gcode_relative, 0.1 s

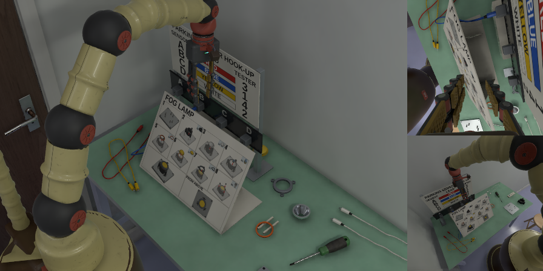R 621 169 351, -16 -8 -98, 97 -21 -14, 40. Camera -228 -933 1496, 44 57 -69, 77 -64 -4

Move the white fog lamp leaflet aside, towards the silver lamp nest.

G91 G1 X-2.2 Y-9.6 Z-12.7 A2.2 B2.1 C4.5 S40.4
